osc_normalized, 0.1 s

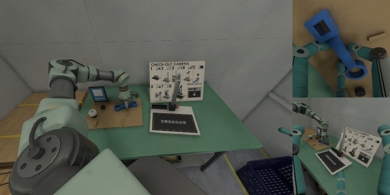R 536 -174 346, 8 99 9, 94 -4 -35, 142, tips 0 -82 147, 71 41 147, -71 41 147. L 420 534 24, 0 0 -100, -57 -82 0, 43, tips 0 23 147, 28 -17 147, -29 -17 147. Base. Head 41 41. Camera 89 56 597, 57 49 -66, 65 -76 0

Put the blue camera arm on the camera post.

[0.000, 0.000, 0.000, 0.000, 0.000, 0.000, -1.00, 0.000, 0.000, 0.000, 0.000, 0.000, 0.000, 0.000, 0.000, 0.000, 0.000, 0.000, 0.000, 0.000, 0.000, 0.000, 0.46, 0.000, 0.000, 0.000, 0.000, 0.000, 0.000, 0.000, 0.000, 0.000, 0.000, 0.000, 0.000, 0.000, 0.000]
